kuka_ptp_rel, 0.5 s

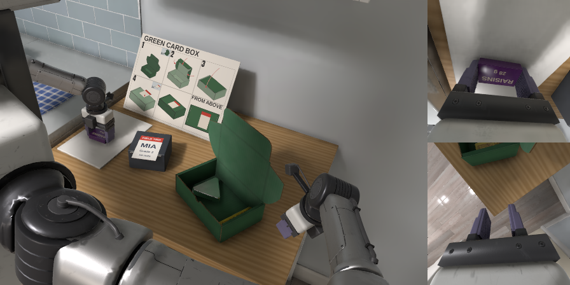R joints 76 66 -89 102 100 -63 -49, 500 -330 172, 7 40 -91, 98 -17 0, 36. L joints 61 66 -91 97 74 -64 55, 454 424 25, 0 0 -100, 35 -94 0, 69. Torso joints 437. Base. Camera -54 -564 838, 59 52 -62, 70 -71 7

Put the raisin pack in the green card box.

L: PTP_REL {A1 3.32, A2 2.99, A3 2.47, A4 4.66, A5 2.01, A6 -5.51, A7 0.26}
L: GRIP(64.8)
